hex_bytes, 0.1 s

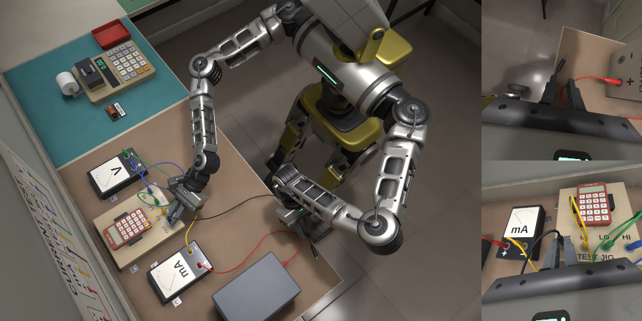R -192 1095 377, -51 64 -57, -75 0 67, 10. L 207 1111 340, 34 82 -46, -80 0 -59, 21. Base. Camera 1182, 1 89 46, 100 -1 0

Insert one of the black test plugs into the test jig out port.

7EB80181080581C806FF0800800800800800800D03800800800
